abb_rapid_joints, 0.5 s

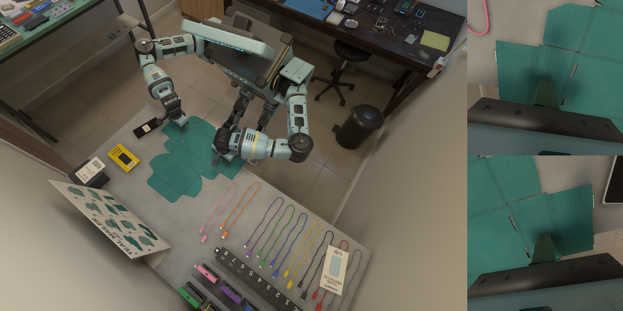R joints 132 33 -103 105 -84 79 -108, 495 -126 865, 1 2 -100, -2 -100 -2, 0. L joints 124 41 -93 108 -90 88 -114, 498 174 865, 2 0 -100, -1 -100 0, 0. Torso joints 341. Base. Camera 840 504 1883, -34 -27 -90, -61 79 -1
T_ROB_R: MoveAbsJ [132.2,32.7,-103.2,105.5,-83.6,79.3,-107.7], vmax, fine, tool0;
T_ROB_R: g_MoveTo 0.0;
T_ROB_L: MoveAbsJ [123.7,40.6,-92.7,107.6,-89.7,87.8,-113.7], vmax, fine, tool0;
T_ROB_L: g_MoveTo 0.0;
Set_torso [341.0];
Set_base [0.0,0.0,0.0];

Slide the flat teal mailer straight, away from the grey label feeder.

T_ROB_R: MoveAbsJ [131.8,33.0,-103.6,107.1,-84.1,79.2,-107.9], vmax, fine, tool0;
T_ROB_R: g_MoveTo 0.3;
T_ROB_L: MoveAbsJ [123.3,40.5,-92.9,107.7,-89.5,87.9,-111.9], vmax, fine, tool0;
